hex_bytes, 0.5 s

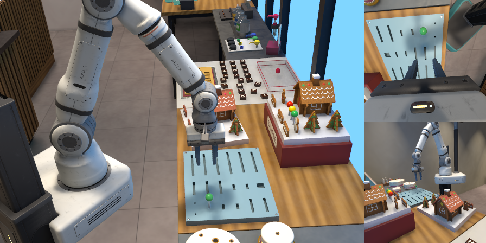R 31 744 939, 0 100 0, -100 0 -4, 38. Base. Camera 874, -3 54 84, 100 6 0

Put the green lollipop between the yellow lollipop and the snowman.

B34808AD87F97F4832A76800800800
